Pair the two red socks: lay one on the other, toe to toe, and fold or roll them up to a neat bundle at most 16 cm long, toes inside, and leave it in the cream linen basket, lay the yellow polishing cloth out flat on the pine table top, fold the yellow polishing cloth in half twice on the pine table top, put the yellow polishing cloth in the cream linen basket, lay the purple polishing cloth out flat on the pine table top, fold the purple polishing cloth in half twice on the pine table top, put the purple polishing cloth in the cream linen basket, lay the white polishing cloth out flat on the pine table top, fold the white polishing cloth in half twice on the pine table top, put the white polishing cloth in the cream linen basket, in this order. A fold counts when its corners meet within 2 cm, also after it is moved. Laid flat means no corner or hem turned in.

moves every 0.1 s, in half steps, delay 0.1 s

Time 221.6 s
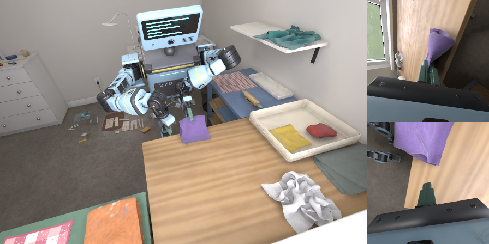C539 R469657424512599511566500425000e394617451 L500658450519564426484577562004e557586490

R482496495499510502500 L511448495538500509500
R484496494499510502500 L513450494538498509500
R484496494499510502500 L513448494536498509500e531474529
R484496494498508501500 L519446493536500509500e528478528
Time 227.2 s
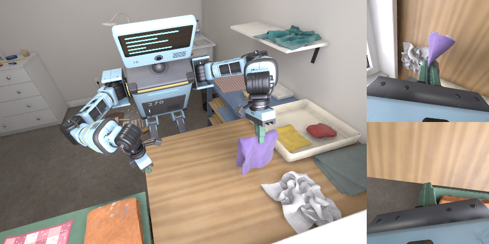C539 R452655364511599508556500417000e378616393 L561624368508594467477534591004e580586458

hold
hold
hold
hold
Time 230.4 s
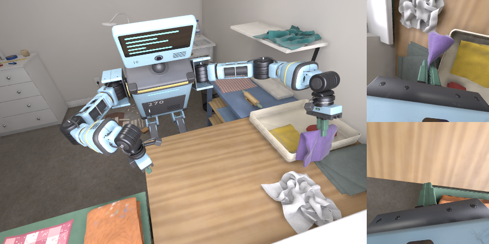C539 R452655364511599508556501417000e378616393 L631639386511592461478540589004e595600475

L480550572482502496500
L479548576480500495500
L479544574478500496500
L478540570481502497500
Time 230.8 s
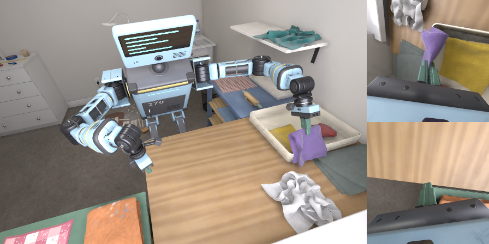C539 R452655364511599508556501417000e378616393 L627650402514585449479553582004e602609501

L479536570482502496500
L481530567487500497500
L482532563494500500500
L483536559
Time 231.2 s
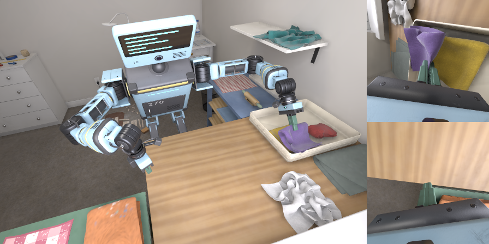C539 R452655364511599508556500417000e378616393 L623657417516578439481563575004e600616524

L485544554505500503500
L488546547511500503500e487512530
L489544542515502502500e493512519
L490536538516500504500
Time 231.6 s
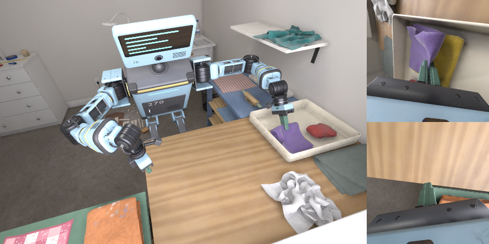C539 R452655364511599508556500417000e378616393 L620668429514582444480558579004e597619535

L493526529511500503500
hold
L501502502502500501500
hold
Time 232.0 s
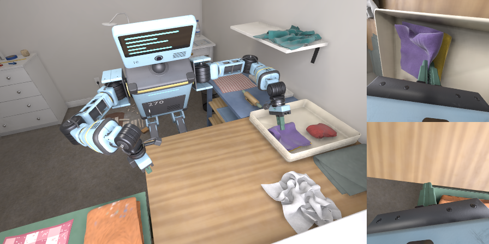C539 R452655364511599508556500417000e378616393 L619671432513585448480553582004e597620536

hold
L499500502500500500510
L499502502500500500520
L499502502
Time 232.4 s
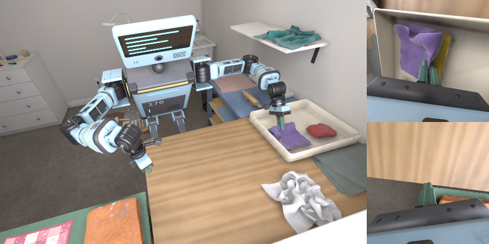C539 R452655364511599508556500417000e378616393 L619671433513585449479553582011e597620536

L499498504500500500508
L496482518506500500500
R500500500500500500513 L492464525513500503506
L497452495520500505500
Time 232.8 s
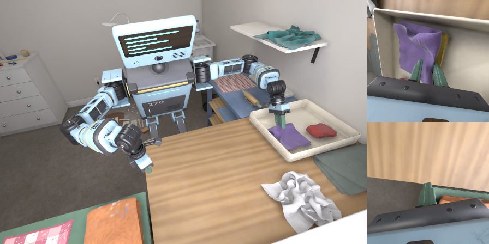C539 R452655364511599508556500417006e378616393 L618667436512587453479549585032e596619537

R500500500500500500523 L502446454522500506506
L506448422522500506500
R500500500500500500511 L509452411522500504504
R500500500 L508462421518500504500
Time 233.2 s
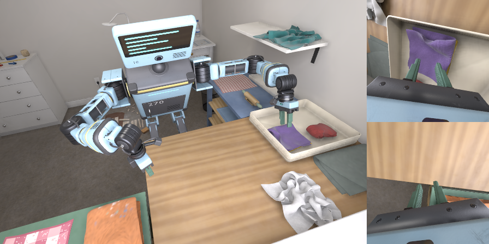C539 R452655364511599508556501417036e378616393 L619657424508594466477535591042e601615522

Re502500499 L507472440513500503500e504470414
L504484468
L501492489
hold
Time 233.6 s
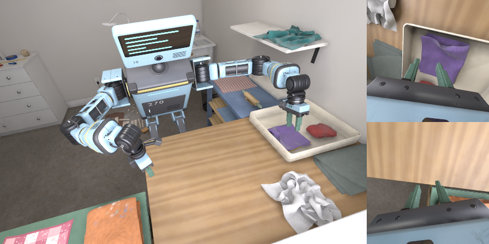C539 R452655364511599508557500417038e378616393 L620652414506596474477527593042e602609503

hold
hold
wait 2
R499500502 L501502502
hold
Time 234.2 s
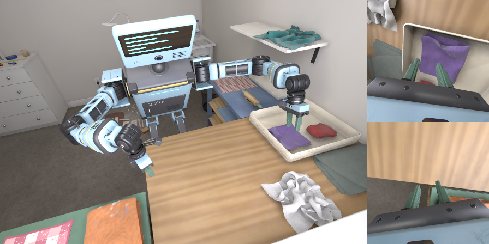C539 R452655364511599508556500417038e378616393 L620652414507596473477528593042e602609504

R500500500
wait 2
L482498486504492507500
L459496470506484515500
L440496456509480518500
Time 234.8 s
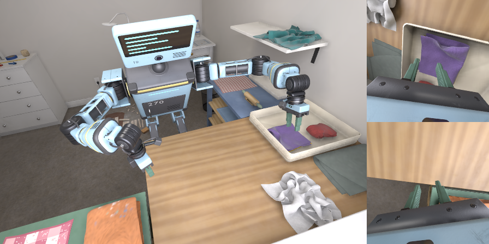C539 R452655365511599508556500417038e378616393 L618652413505597474474526593042e602609502

L431496450511476524500
R504500501500502500500 L425494446511474526500
R513500501499506498497 L425494444509472527496e484482432
R535502499500514492500 L429500443508472523500
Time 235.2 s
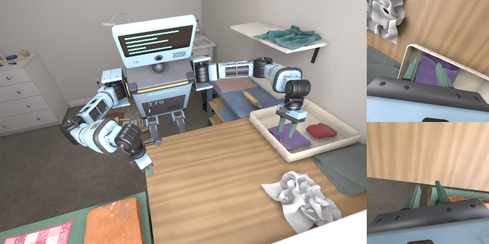C539 R452655364511599508556500417038e378616393 L604651403493598481455513588042e600607489

R559504496501522487497 L436500441507472519493
R578504496502528485500 L453504448506476513500
R588502495502532483496 L471508460502482508496
R590502494500536484500e546504496 L481508470501486502500
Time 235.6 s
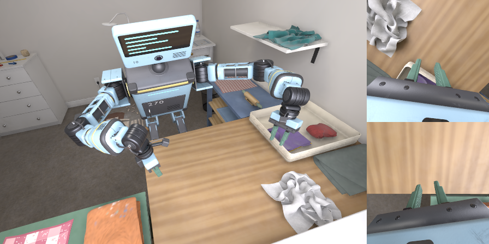C539 R463656364520598506543497410032e384618392 L590651391482597485437501578034e596605476

R590504496500536484497e547506498 L486508471500486500496
R590504494499536482500e547506498 L488510472500488500500
R590504494501534481496 L488510472500488500496
R589500492501534481500 L488508472498488499500
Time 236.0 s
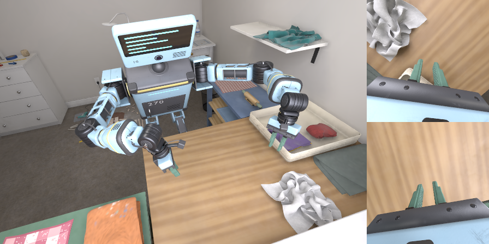C539 R483657362533594499517493402025e395620391 L587653384482597484430499571026e594605470

R589502492499536482496 L486506473498488499496
R589502492499536482500 L487508475500488500500
R587502493499534482497 L488510472500488500496
R587504493499534482500 L488510472500486500500
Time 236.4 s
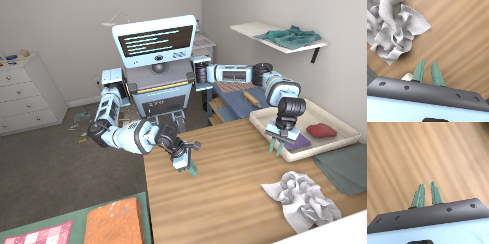C539 R502657361544589489490493401017e407622392 L584655378485597482423500564018e591605465

R587504493502536483496e560498515 L486510473500486500496e485494477
R587502493502536483500e567500519 L488508472500488500500
R583500492500534484500e568504523 L488506472500488500500
R569504494498528486500e558502522 L490508478500490500500
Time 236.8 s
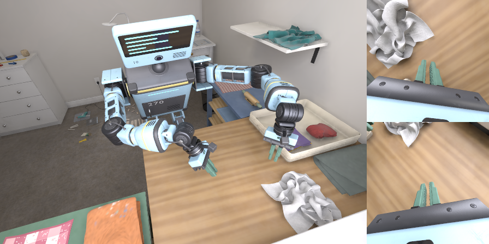C539 R521658359550583477463497407010e421622395 L581657372486597480417500556010e588605460

R550502495499520488500 L494506485498492501500
R528498497498512494500 L495502491
R508500498499504498500 L497500497500500500503
hold
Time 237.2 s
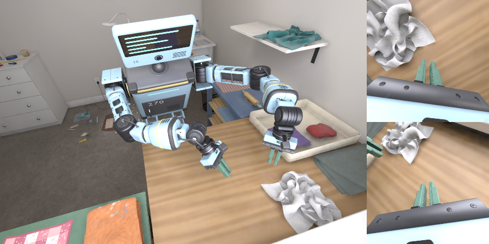C539 R533658358553579468449500414010e431623399 L580658368487597479414500551010e586605457

hold
L501500502500500500495
hold
R500500500
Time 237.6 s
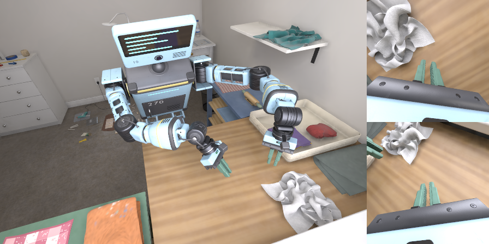C539 R533658358553579468449500414010e431623399 L579658369487597480414500552010e586605457

hold
hold
B500502500
B502506500
L502500499 B504513500
